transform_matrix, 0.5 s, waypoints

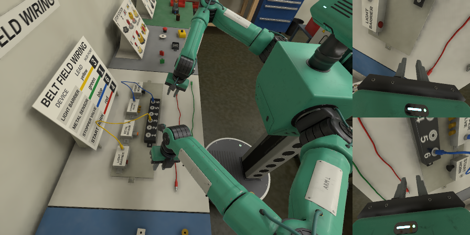R 567 -140 932, 22 -11 -97, 96 -16 24, 26. L 601 274 929, 26 12 -96, -93 -22 -29, 26. Base. Camera 577 527 1591, -5 -61 -79, -100 -2 7
right matrix: 0.179 0.958 0.225 0.567 0.981 -0.157 -0.110 -0.140 -0.070 0.240 -0.968 0.932; gripper: 0.026
left matrix: 0.241 -0.934 0.264 0.601 -0.969 -0.215 0.122 0.274 -0.057 -0.286 -0.957 0.929; gripper: 0.026
base: 0.000 0.000 0.000

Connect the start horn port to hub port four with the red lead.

right matrix: -0.043 0.989 0.140 0.544 0.813 0.116 -0.570 -0.194 -0.580 0.090 -0.810 0.936
left matrix: -0.026 -0.989 0.145 0.546 -0.825 0.104 0.556 0.300 -0.564 -0.105 -0.819 0.935
